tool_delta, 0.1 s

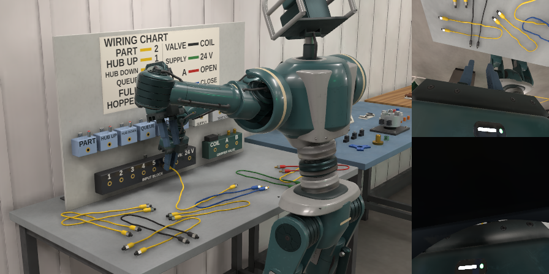R -141 648 1996, -20 96 18, 67 0 75, 19. L -106 445 1604, 19 96 -18, 68 0 73, 29. Base. Camera 723, 0 26 97, 100 1 0

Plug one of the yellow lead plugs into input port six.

R500500499500500500504 L500500500 B500500500
